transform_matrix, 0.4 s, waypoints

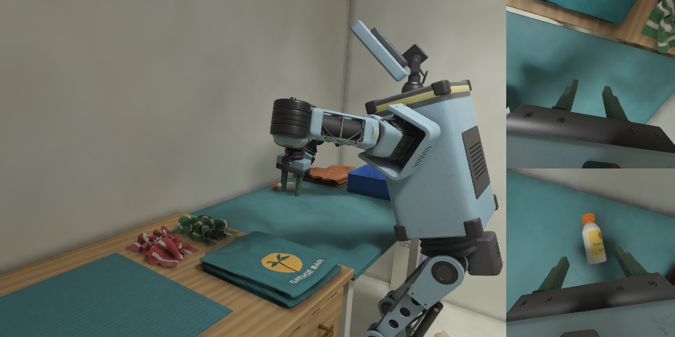R 670 -244 902, 41 25 -88, 53 -85 0, 84. L 374 260 985, 11 -5 -99, 99 1 11, 46. Base. Camera -336 1374 1381, 60 -76 -24, -78 -62 2
right matrix: 0.744 0.530 0.407 0.670 0.465 -0.848 0.254 -0.244 0.480 0.000 -0.877 0.902; gripper: 0.084
left matrix: -0.008 0.994 0.108 0.374 0.999 0.013 -0.051 0.260 -0.052 0.107 -0.993 0.985; gripper: 0.046
base: 0.000 0.000 0.000

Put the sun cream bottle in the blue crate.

right matrix: 0.746 0.530 0.402 0.701 0.469 -0.848 0.247 -0.232 0.472 0.004 -0.881 0.834; gripper: 0.081
left matrix: -0.008 0.994 0.107 0.374 0.999 0.013 -0.052 0.260 -0.053 0.107 -0.993 0.985
